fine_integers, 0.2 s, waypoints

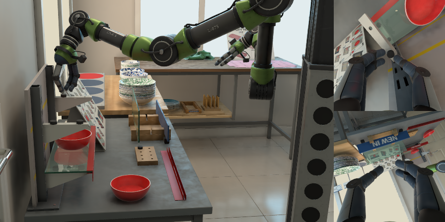R 275 -431 264, 64 55 -53, -46 83 31, 25, tips 0 -22 145, 12 21 146, -12 20 146. L 778 168 243, 7 2 -100, 36 93 4, 18, tips 0 18 145, 12 -17 147, -12 -17 147. Base. Camera 130 1567 591, 19 -94 -28, -98 -20 2
27472,-43108,26448,-3736,21709,6257,2510,0,-2154,14522,1151,2099,14630,-1152,2035,14606,77821,16801,24297,5611,30282,517,1764,0,1791,14533,1151,-1701,14674,-1152,-1664,14655,0,0,0

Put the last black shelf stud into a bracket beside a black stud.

27446,-43076,26464,-3791,21703,6257,2526,0,-2252,14431,1152,2109,14625,-1151,2045,14601,74738,13357,24613,5391,30356,477,1763,0,1799,14529,1151,-1686,14684,-1151,-1678,14650,-22,-17,-1
